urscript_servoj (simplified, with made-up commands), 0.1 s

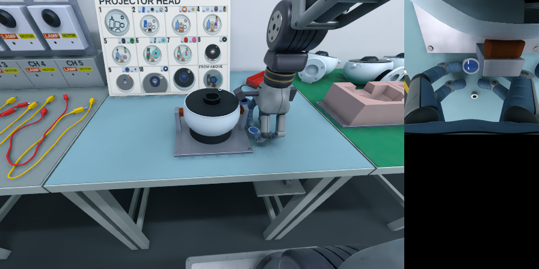R joints 0 -5 130 1 55 -2, 641 2 764, 0 2 -100, 100 2 0, 27, tips 18 -22 130, 18 21 130, -18 18 129, -18 -18 129. Torso joints 95. Base. Head -4 43. Camera 317 184 1071, 73 -5 -68, -7 -100 0
servoj([0.0067, -0.0786, 2.2662, 0.0192, 0.9529, -0.0406])
rq_move(200)
set_thumb([0.018, -0.022, 0.130])
set_index([0.018, 0.021, 0.130])
set_middle([-0.018, 0.018, 0.129])
set_ring([-0.018, -0.018, 0.129])
set_torso([0.095])
set_base([0.000, 0.000, 0.0000])
set_head([-0.0679, 0.7524])

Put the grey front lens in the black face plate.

servoj([0.0112, -0.1082, 2.2161, 0.0181, 1.0326, -0.0433])
rq_move(209)
set_thumb([0.018, -0.020, 0.130])
set_index([0.018, 0.018, 0.129])
set_base([0.000, 0.000, 0.0002])
set_head([-0.0699, 0.7521])
